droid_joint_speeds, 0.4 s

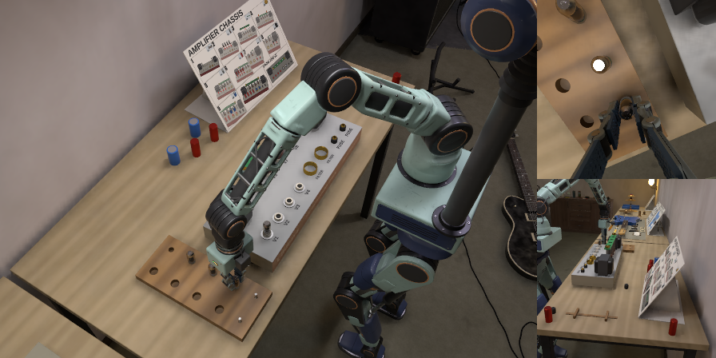R joints -46 50 16 90 -19 43 82, 328 458 878, 0 -1 -100, -20 -98 1, 20. Torso joints 414. Base. Camera -54 912 2040, 32 -52 -79, -85 -52 0

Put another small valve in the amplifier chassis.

[0.02, -0.07, 0.01, 0.03, 0.02, 0.04, -0.01, 0.92, 0.000, 0.000, 0.000, 0.000]
